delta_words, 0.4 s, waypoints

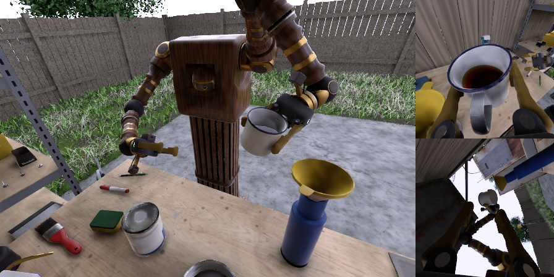R -142 314 466, 80 -26 -54, 56 64 52, 45. L 111 223 379, -83 28 -48, -55 -31 78, 84. Camera 590, -3 52 85, 100 6 0

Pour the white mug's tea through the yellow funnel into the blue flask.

R right 0 tipaway 0 L right 58 up 7 near 17 tipaway 12 cw 3 tipleft 9 close 24
